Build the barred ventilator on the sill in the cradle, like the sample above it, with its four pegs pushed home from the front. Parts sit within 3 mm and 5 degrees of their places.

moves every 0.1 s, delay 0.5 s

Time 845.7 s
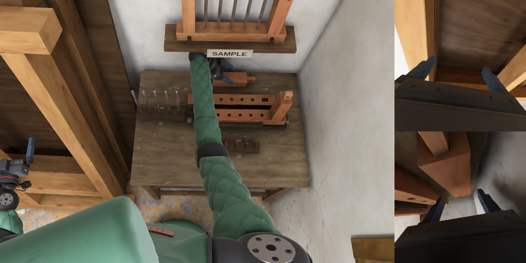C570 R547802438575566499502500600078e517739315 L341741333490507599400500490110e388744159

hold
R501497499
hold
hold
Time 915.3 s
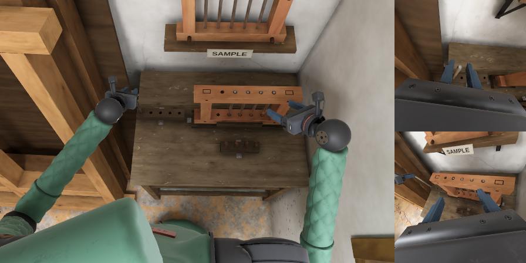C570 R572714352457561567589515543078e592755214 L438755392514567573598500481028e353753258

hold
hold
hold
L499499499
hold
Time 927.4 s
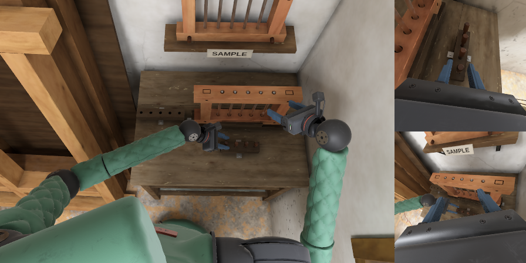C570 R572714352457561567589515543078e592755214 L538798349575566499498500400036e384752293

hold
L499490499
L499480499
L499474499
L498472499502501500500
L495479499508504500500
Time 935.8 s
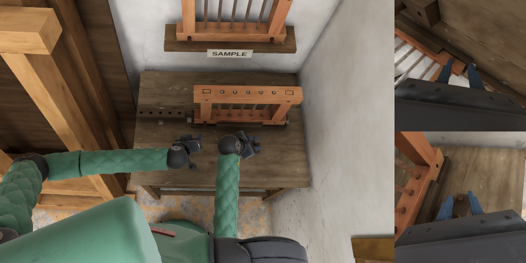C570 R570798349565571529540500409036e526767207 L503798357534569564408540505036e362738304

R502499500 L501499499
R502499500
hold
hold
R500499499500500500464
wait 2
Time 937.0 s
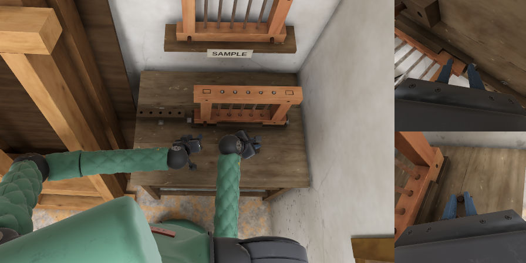C570 R571798349564571529540500409014e526767207 L503798357534569564408540505036e363738304

R500474499500501500500
R500474499502502500500e501502508
R501482499506506503500e505501505
R503491499511512506500e499500504
R504498499517517509500e501500502
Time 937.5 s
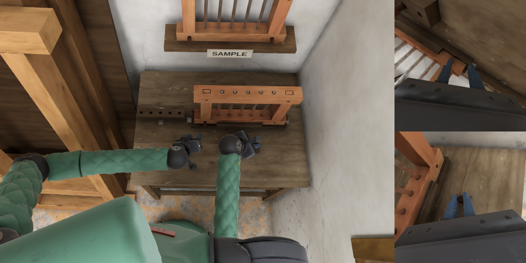C570 R571795349564571529541500409014e526767208 L503798357534569564408540505036e363738304

R504502499521520511500e503501500
R505504498522521512500e499500499
R505505498522522512500e501500499
R505506499522522513500e503500499
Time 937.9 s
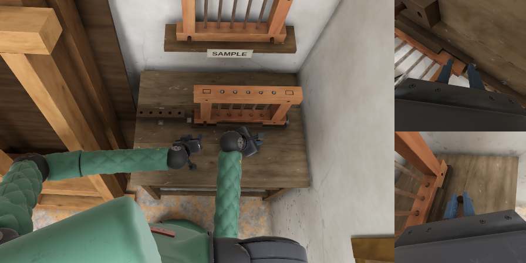C570 R571786349564571529531511405014e525767209 L503798357534569564408540505036e363738304

R505506499522522514500e500500499
R505506500523521514500e498499498
R506507500523521514500e504499496
R507507500522520516500e506499496
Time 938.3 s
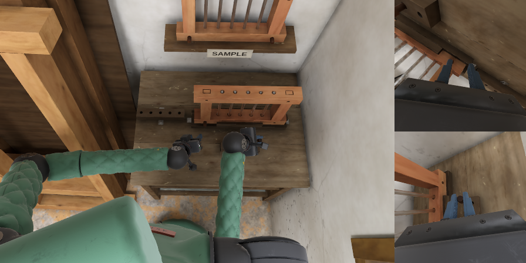C570 R573788349562572532500540408014e526766207 L503798357534569564408540505036e363738304

R509508500522519517500e503499495
R511510501523518518500e499499494
R513511502523516519500e499499493
R516512502523513521500e502498492
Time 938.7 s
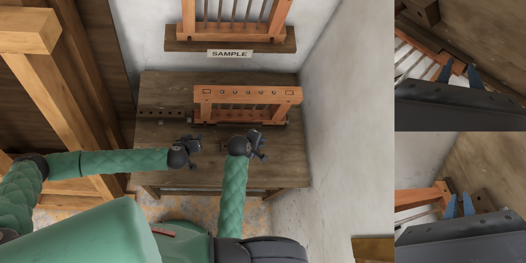C570 R575791349558572537462564433014e526766204 L503798357534569564408540505036e363738304

R520514502522509523500e505498492
R524516503520504523500e505499496
R524514505517501520500e504501502
R520510507512500516500e503503509
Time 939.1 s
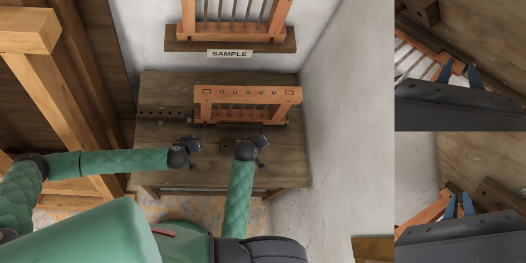C570 R580796350550572548428565477014e526765200 L503798357534569564408540505036e363738304

R513506509507499510500e501504515
R505502510503499504500e500503515
R500500508e500502512
R499498504e499502508
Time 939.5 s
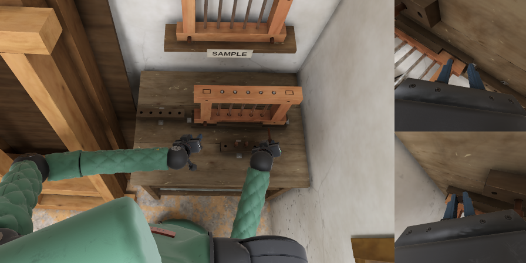C570 R588803351533570564410544499014e528764197 L503798357534569564408540505036e363738304

Re500501505
hold
hold
R500499501501500501500
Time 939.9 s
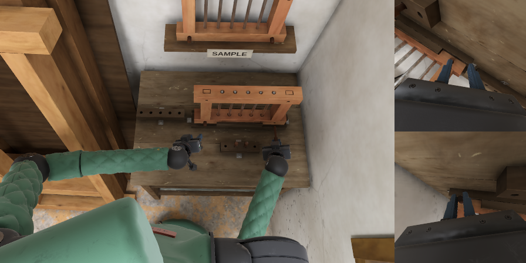C570 R594805355524567571405532502014e528765202 L503798358534569564408540505036e363738304

R499499503
R499499504501499500500
R499499504
R500499505
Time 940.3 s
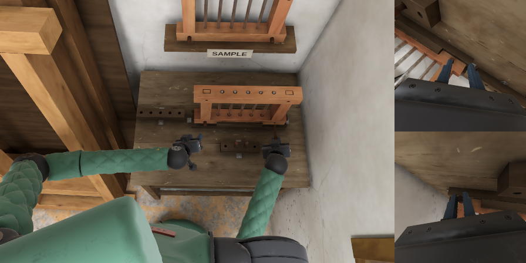C570 R593805356524567570405532502014e528766202 L503798357534569564408540506036e363738304

R500498508
R500498513
R499498516
R499497520
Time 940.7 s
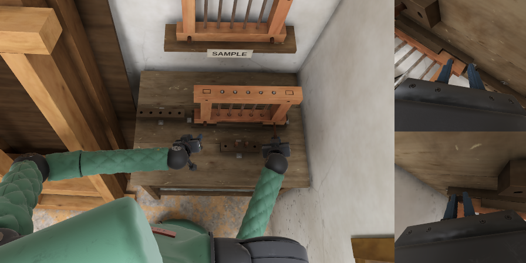C570 R593805358523566572405532501014e529766203 L503798357534569564408540505036e363738304

R500498522e503504524
R500498523501500500500e504504524
R500498522e503503523
R500497519e502502521
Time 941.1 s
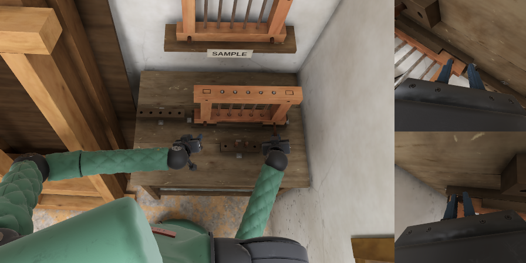C570 R594806361523567571405532501014e529767208 L503798357534569564408540506036e363738304

R499497515e502502517
R499498509
R500497508
hold
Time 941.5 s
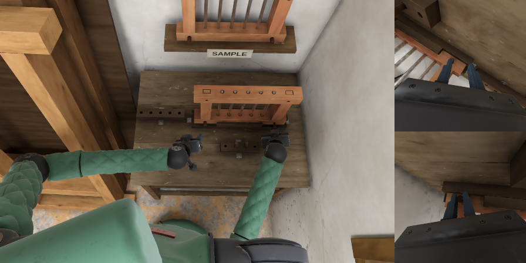C570 R594806370523566571405532501014e530768216 L503798357534569564408540506036e363738304

hold
R500497505
R500497502
R499498501
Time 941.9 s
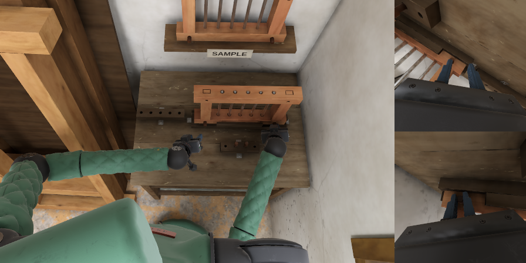C570 R594806373523567570405531502014e530768219 L503798357534569564408540506036e363738304

R499497500502500500522
R499497499
hold
hold
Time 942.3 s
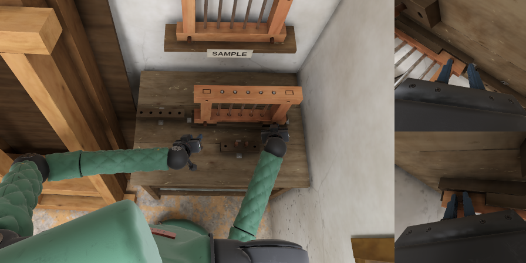C570 R594806373523567570405531502014e530768219 L503798357534569564408540505036e363738304

R500499499
hold
hold
hold
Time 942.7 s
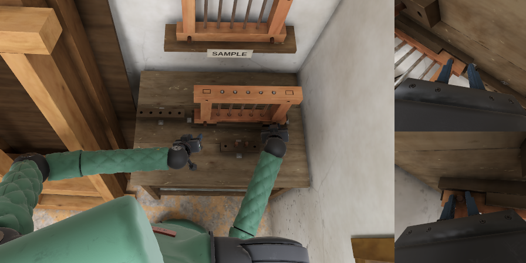C570 R593805373523566571405531502036e529768218 L503798358534569564408540505036e363738304

R500498491 L504490500498498496500
R499497482499499499500 L509479501495495490500
R495495477497496495500e505497480 L515467502491492483500
R490492478495492490500 L520457503487490479540
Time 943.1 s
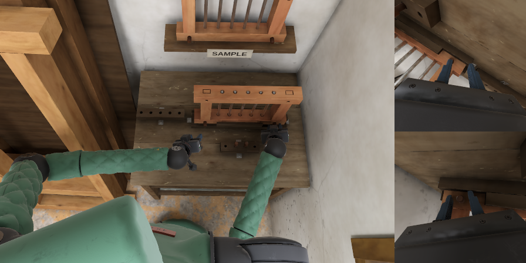C570 R594805373523566572405531502036e530768218 L503798357534569564408540505036e363738304

R485489481492487483500 L523452503484489477540
R481487483489483479500 L526449504481488476540
R480486485487482477500e523497483 L526450503480487477527
R480485486487482477500e528496486 L526452503478487478500
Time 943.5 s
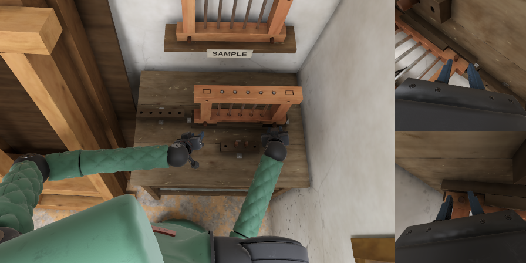C570 R593805367524567571406534499036e530767211 L507790358539569561415553495036e363739303

R481486487486481477500 L525454503476487481500
R483487488485481478500 L524457505475487485500
R485489490484482478500 L522462509474487489500
R485490492484482478500e534497505 L519466515473488492500
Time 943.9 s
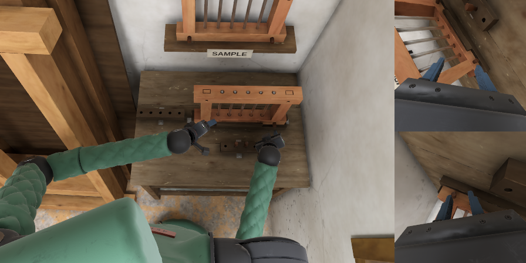C570 R585799359528570566423558471036e537766201 L518769360553568550441572463076e368741302

R485492493484482478500e535497509 L516469522472488495500
R484493492483483478500e531498513 L513471527471487499500
R482494493482484479500e525499518 L511476530473487502500
R480495493480485479500e522500522 L510481530475488503500
